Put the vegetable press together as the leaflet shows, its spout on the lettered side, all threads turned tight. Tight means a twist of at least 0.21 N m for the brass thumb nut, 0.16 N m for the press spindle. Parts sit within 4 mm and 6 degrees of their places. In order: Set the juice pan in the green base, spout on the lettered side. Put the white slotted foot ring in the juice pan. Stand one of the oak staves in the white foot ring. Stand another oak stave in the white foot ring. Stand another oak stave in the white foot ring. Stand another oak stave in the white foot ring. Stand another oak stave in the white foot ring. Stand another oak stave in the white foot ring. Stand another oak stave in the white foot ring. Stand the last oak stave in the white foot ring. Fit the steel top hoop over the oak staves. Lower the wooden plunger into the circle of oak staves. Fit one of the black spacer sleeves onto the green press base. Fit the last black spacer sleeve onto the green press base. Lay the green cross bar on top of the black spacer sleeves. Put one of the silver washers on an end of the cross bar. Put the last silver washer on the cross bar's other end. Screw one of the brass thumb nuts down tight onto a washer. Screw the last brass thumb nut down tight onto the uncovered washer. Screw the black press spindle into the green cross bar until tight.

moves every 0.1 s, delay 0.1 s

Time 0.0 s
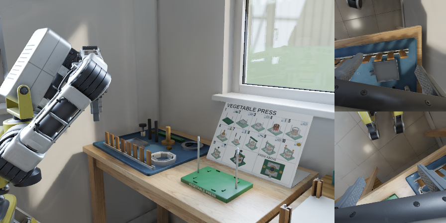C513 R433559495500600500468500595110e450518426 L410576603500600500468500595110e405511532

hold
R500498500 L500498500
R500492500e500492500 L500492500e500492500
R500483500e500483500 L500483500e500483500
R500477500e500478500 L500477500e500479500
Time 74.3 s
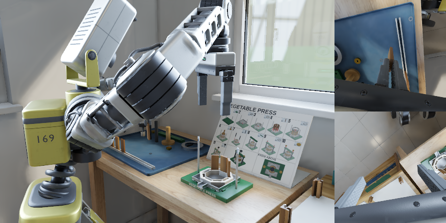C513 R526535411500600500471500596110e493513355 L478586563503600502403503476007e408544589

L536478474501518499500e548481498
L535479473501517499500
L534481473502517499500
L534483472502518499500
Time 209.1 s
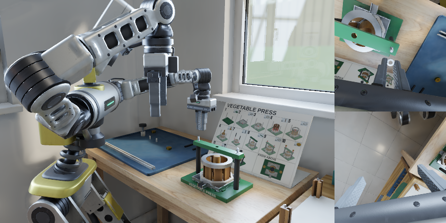C513 R494535411500600500511500599110e443514373 L533582525500600499425500566014e501536589

hold
hold
L496505495
L493511490
L494513492
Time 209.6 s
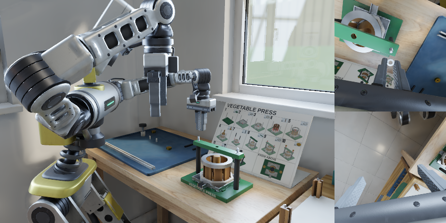C513 R494535411500600500511500599110e443514373 L532583524500600499425500566014e501536589

L497512496
L499510499
L500508500
L500508500
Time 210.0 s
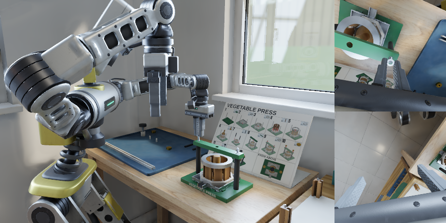C513 R494535411500600500511500599110e443514373 L531588522500600499425500566014e502538588

L500510500
L500510500
L500508500
L500504500
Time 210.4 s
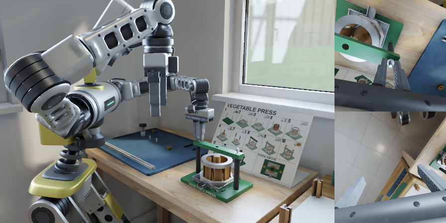C513 R494535411500600500511500599110e443514373 L531592522500600499425500566014e502540588

hold
hold
L500501500500500500514
hold
hold
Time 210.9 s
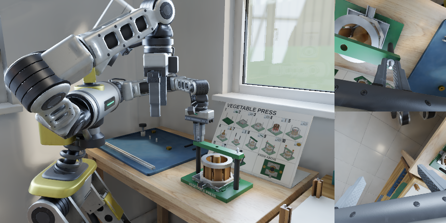C513 R494535411500600500511500599110e443514373 L531593522500600499425500566025e502540588

hold
L500494500
L500482500
L499476503500498500500
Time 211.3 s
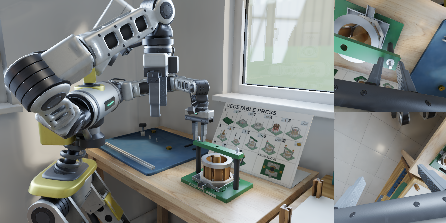C513 R494535411500600500511500599110e443514373 L531592522500600500425500566028e502540588

L497480509500496500500
L494488519500493500500
L491494530500488500500
L488499538500484500500
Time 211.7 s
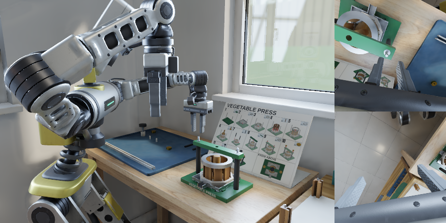C513 R494535411500600500511500599110e443514373 L529584526500600499421500561028e499537592

L487503542500483500500e470502534
L486505544500482500500
L486506545500482501500
L486507545500482501500
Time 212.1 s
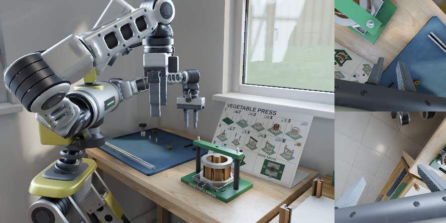C513 R494535411500600500511500599110e443514373 L523584544501600499408501539028e486538606

L486507545500481500500
L485508545501481500500
L485508544501482500500
L486509544500482501500
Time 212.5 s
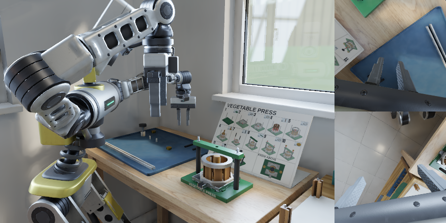C513 R494535411500600500511500599110e443514373 L516588564501600499401501511028e468543617

L486509545500482501500
L486509545501482500500
L486510545501482500500
L486510545500482500500e463507502
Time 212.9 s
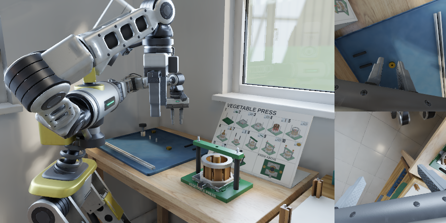C513 R494535411500600500511500599110e443514373 L510592584500600499401500483028e449546623

L486510545500482500500e466508500
L486510545501481500500e470507499
L486511544501481500500e473505498
L486511544500482500500
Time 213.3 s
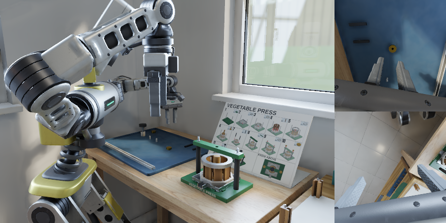C513 R494535411500600500511500599110e443514373 L503596604501600499410500456028e433549623

L486511545500482500500
L486511545501482500500
L485512545501482500500
L486512544500482500500e491503498
